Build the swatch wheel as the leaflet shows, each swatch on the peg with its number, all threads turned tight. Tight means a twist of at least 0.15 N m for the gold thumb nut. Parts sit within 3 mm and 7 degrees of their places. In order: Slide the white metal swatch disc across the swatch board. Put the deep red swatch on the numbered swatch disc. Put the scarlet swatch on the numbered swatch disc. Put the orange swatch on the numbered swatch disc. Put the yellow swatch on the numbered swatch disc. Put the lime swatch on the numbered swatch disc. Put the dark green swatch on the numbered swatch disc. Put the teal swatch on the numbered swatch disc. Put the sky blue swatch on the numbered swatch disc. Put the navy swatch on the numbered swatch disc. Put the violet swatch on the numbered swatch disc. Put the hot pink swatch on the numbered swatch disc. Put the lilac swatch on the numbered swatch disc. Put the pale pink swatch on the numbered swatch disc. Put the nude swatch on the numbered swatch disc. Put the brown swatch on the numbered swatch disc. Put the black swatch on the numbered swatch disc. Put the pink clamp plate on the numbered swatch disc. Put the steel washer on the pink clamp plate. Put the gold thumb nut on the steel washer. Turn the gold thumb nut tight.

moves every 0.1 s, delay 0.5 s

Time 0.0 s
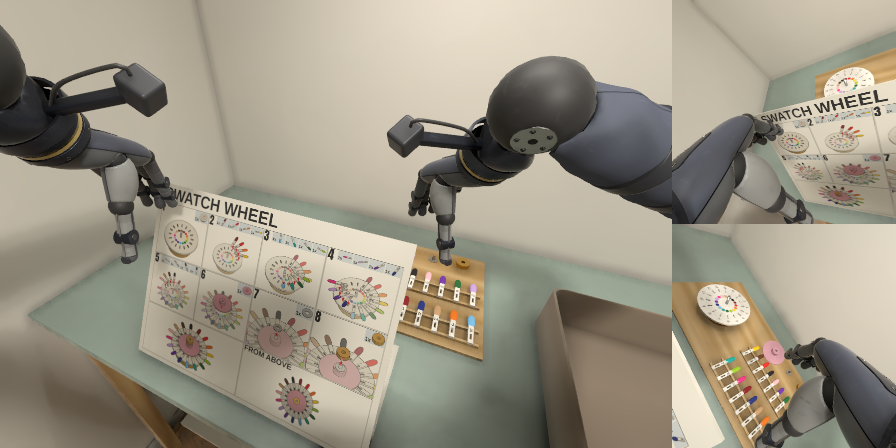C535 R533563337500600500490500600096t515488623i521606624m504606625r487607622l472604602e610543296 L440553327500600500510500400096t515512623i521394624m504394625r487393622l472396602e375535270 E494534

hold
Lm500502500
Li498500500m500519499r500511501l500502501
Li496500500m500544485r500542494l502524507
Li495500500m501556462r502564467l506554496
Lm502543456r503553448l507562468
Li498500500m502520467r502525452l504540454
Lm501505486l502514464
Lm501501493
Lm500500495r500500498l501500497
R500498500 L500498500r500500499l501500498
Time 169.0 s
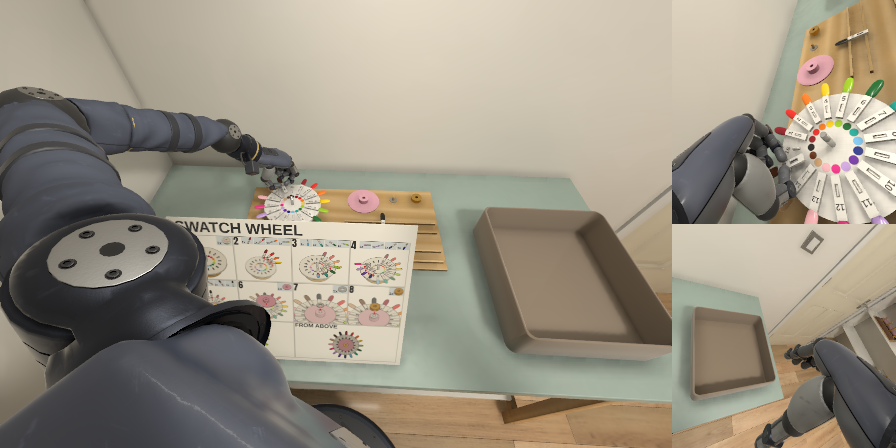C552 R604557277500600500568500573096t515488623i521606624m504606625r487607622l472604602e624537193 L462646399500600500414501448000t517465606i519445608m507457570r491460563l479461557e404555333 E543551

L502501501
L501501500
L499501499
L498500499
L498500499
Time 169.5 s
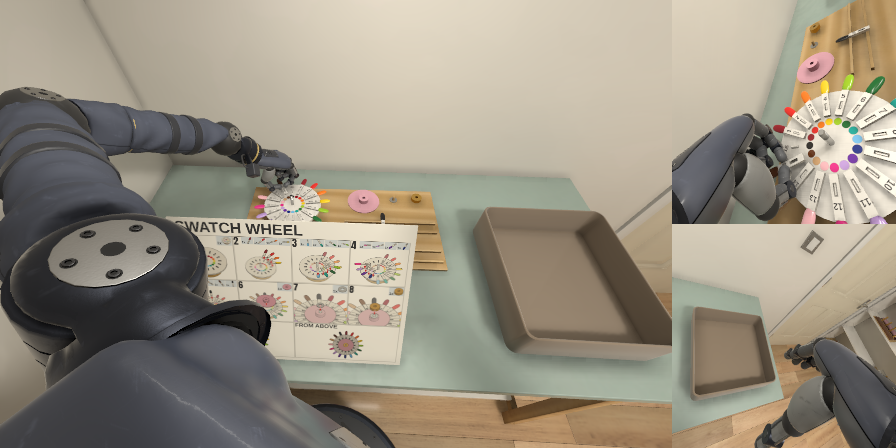C552 R604557277500600500568500573096t515488623i521606624m504606625r487607622l472604602e624537193 L462647399500600501415501448000t517465606i519445608m507457570r491460563l479461557e405555333 E543551

L500501499
L501501499
L502501499
L502501499
hold
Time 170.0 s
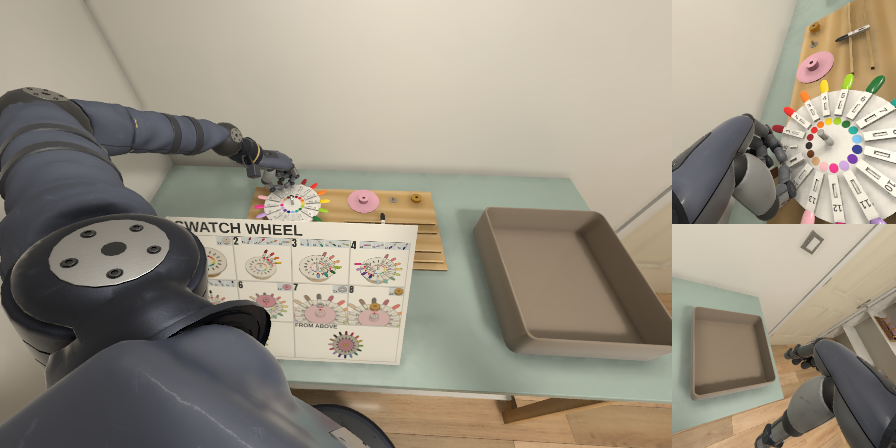C552 R604557277500600500568500573096t515488623i521606624m504606625r487607622l472604602e624537193 L462648399500600501415501448000t517465606i519445608m507457570r491460563l479461557e405555334 E543551

L500500499
hold
hold
Lt501499500
Li500501500
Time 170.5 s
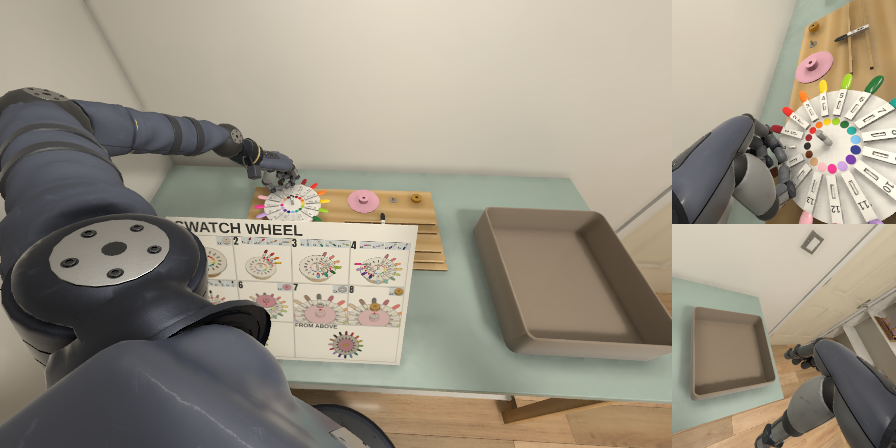C552 R604557277500600500568500573096t515488623i521606624m504606625r487607622l472604602e624537193 L463648399500600501415501448000t517465606i519445608m507457570r491460563l479461557e405555334 E543551

Lt500501500i500499500
Lt500502500i500497500
Lt500504501i500496500
Lt500501500i499495500m500500502r500500501l500500501
Lr500500502l500500502
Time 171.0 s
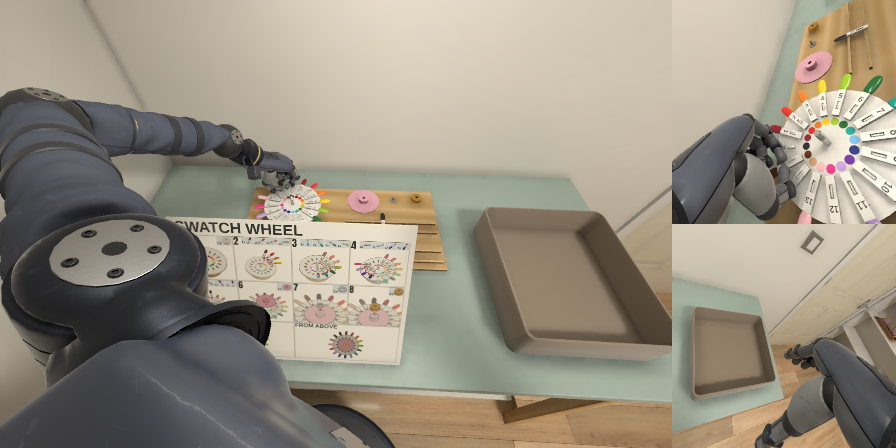C552 R604557277500600500568500573096t515488623i521606624m504606625r487607622l472604602e624537193 L463648399500600501415501448000t517465606i519445608m507457570r491460563l479461557e405555334 E543551

hold
L500498500m500500501
L502492499m499500501r500500501
L506485498500501500500m499500502l500500501
L519485494500505500500
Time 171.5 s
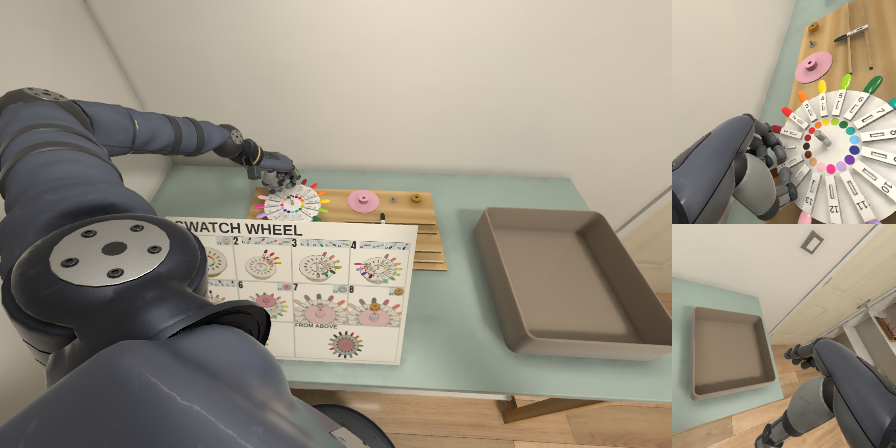C552 R604557277500600500568500573096t515488623i521606624m504606625r487607622l472604602e624537193 L463648399500600501415501448003t517467607i519441608m507457571r491460563l479461557e405555334 E543551

L533489489500508500500
L546494485500510500500
L553498482500512500500
L556501481500513499500e523504519
L555503481500513499500e528504520
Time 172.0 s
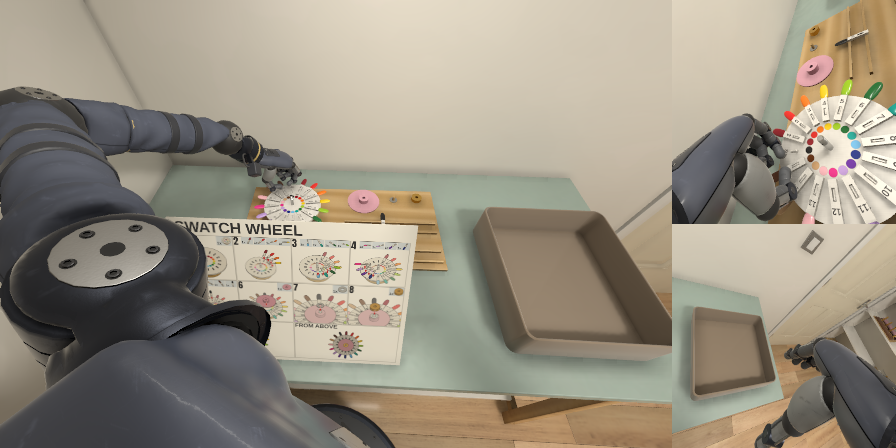C552 R604557277500600500568500573096t515488623i521606624m504606625r487607622l472604602e624537193 L464645398500600501414501448003t517467606i518439608m506457573r491460565l479461559e404555333 E543551

L556504482500512500500e531504520
L555508480500512500500
L555509482500512499500
L552511482500512499500
L546512484500511500500
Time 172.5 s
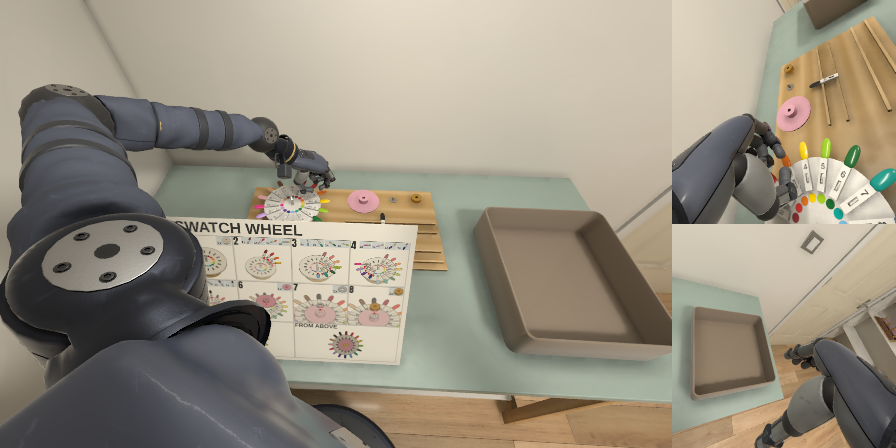C552 R604557277500600500568500573096t515488623i521606624m504606625r487607622l472604602e624537193 L486642391501600501407501464004t517467606i518439608m506457574r491460565l478461559e412556339 E543551

L537514487500509500500
L524515491500505499500e523509505
L513514495500503499500
L505508499
hold
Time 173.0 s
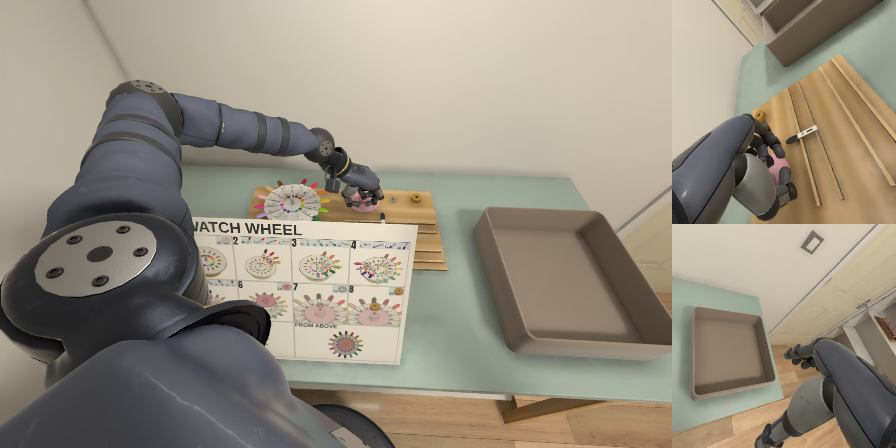C552 R604557277500600500568500573096t515488623i521606624m504606625r487607622l472604602e624537193 L519646380502600500401502490004t517467606i518439608m506457574r491460565l478461559e431561349 E543551

hold
hold
L500505500
L500510501500499501500
L500510501
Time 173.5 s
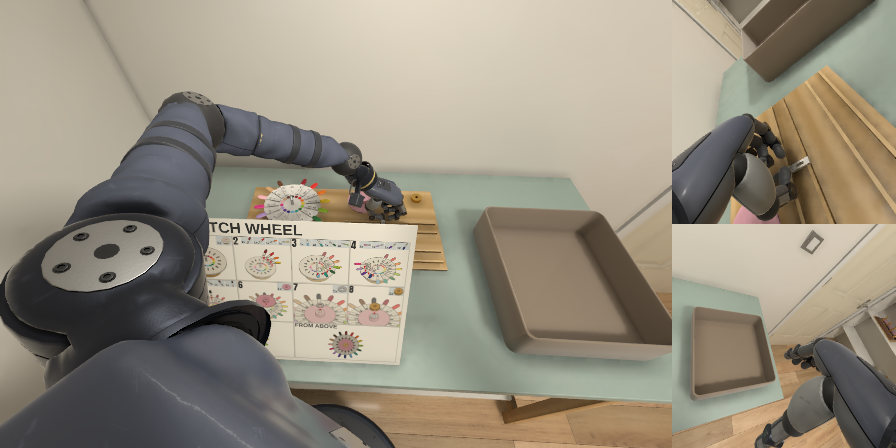C552 R604557277500600500568500573096t515488623i521606624m504606625r487607622l472604602e624537193 L531653375502600500400502500004t517467606i518439608m506457574r491460565l479461559e443566352 E543551

L500508500
hold
hold
L500500500
hold
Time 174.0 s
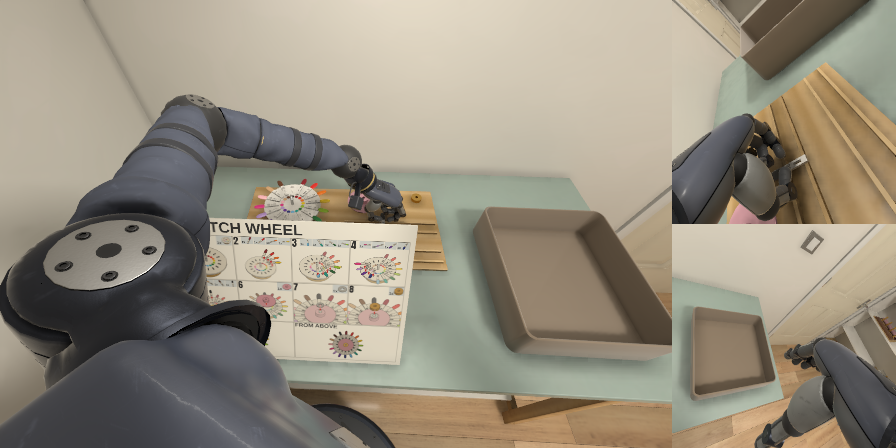C552 R604557277500600500568500573096t515488623i521606624m504606625r487607622l472604602e624537193 L531656375502600500400502499004t517467606i518439608m506457574r491460565l479461559e444567352 E543551

Lt500496500i500505500
Lt500495500i501505500
Lt500496500i501506500
Li501506499
Lt500503500i500502499
L500501500t500502499i500502498m500500498r499500499l500500499
